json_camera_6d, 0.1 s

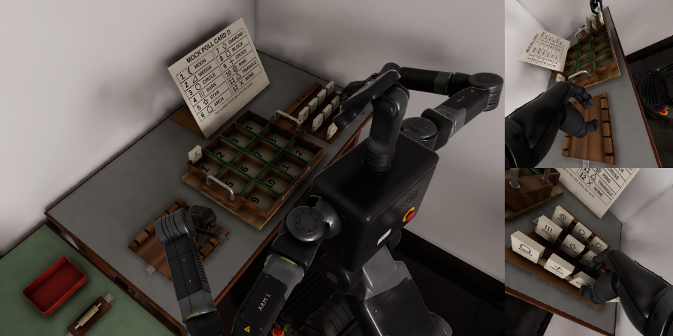R 382 -238 1621, -1 64 77, -79 -47 38, 21, tips 15 30 124, 23 66 125, 6 66 125, -10 40 66, -21 39 59. L -129 183 1126, -1 64 77, -28 74 -61, 30, tips 15 -25 124, 24 -70 125, 7 -69 125, -10 -41 66, -22 -39 60. Base. Camera 1150, 1 -64 -77
{"right": {"position": [0.382, -0.238, 1.621], "rotation": [-0.609, 0.610, -0.507, -0.793, -0.472, 0.384], "gripper": 0.021, "thumb": [0.015, 0.030, 0.124], "index": [0.023, 0.066, 0.125], "middle": [0.006, 0.066, 0.125], "ring": [-0.010, 0.040, 0.066], "little": [-0.021, 0.039, 0.059]}, "left": {"position": [-0.129, 0.183, 1.126], "rotation": [0.961, 0.218, -0.169, -0.276, 0.741, -0.613], "gripper": 0.030, "thumb": [0.015, -0.025, 0.124], "index": [0.024, -0.070, 0.125], "middle": [0.007, -0.069, 0.125], "ring": [-0.010, -0.041, 0.066], "little": [-0.022, -0.039, 0.060]}, "base": [0.000, 0.000, 0.000]}

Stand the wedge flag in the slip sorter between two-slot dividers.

{"right": {"position": [0.382, -0.238, 1.622], "rotation": [-0.609, 0.610, -0.507, -0.793, -0.473, 0.383], "gripper": 0.017, "thumb": [0.015, 0.032, 0.123], "index": [0.023, 0.065, 0.125], "middle": [0.006, 0.065, 0.125], "ring": [-0.010, 0.040, 0.065], "little": [-0.021, 0.039, 0.059]}, "left": {"position": [-0.128, 0.183, 1.126], "rotation": [0.961, 0.219, -0.169, -0.276, 0.741, -0.612], "gripper": 0.030, "thumb": [0.015, -0.024, 0.124], "index": [0.024, -0.070, 0.125], "middle": [0.006, -0.069, 0.125], "ring": [-0.010, -0.040, 0.065], "little": [-0.021, -0.039, 0.060]}, "base": [0.000, 0.000, 0.000]}
